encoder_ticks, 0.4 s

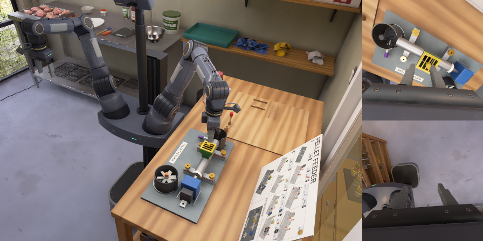R joints -32 -13 -24 88 -26 105 2, 300 -339 250, 0 0 -100, 0 -100 0, 70. L joints -7 -7 -43 85 -21 88 74, 261 516 177, 0 0 -100, 92 39 0, 36. Torso joints 585. Base. Camera 1072 734 910, -72 -31 -62, -44 90 5
1682,1906,1773,3052,1754,3240,2073,70,1972,1964,1555,3011,1809,3052,2896,36,585,0,0,2048

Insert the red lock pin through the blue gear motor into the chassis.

1682,1905,1773,3053,1754,3239,2073,70,2061,1842,1558,3080,1746,3050,3154,36,585,0,0,2048
